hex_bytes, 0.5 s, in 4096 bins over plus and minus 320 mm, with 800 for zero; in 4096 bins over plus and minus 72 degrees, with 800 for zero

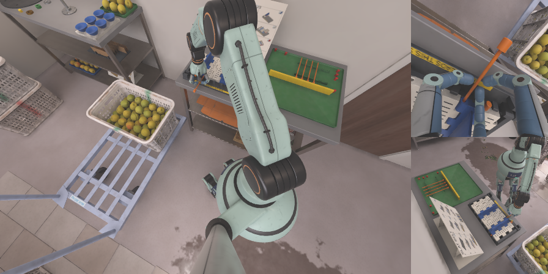R -38 653 632, 1 100 1, -91 0 41, 17, tips 0 -20 133, 12 8 132, -13 8 132. Base. Head -34 68. Camera 1481, 0 92 38, 100 0 0

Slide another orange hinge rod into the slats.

85C8087617FE7FF7ABD3D8008117FE800800800800800800800800800800800
